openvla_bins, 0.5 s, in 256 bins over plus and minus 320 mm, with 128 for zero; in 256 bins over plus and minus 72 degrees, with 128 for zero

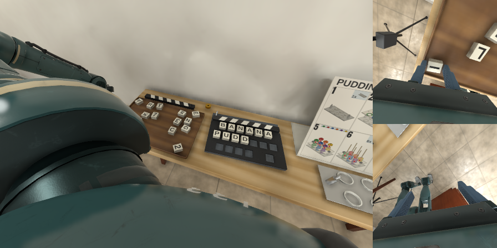R 409 247 129, 0 67 74, 71 52 -47, 110. L -321 4 652, -1 69 72, 98 16 -14, 42. Base. Head 45 47. Camera 508, 0 -68 -73

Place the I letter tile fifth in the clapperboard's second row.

128 128 128 128 128 128 255 128 124 124 128 128 128 65 128 128 128 128 128
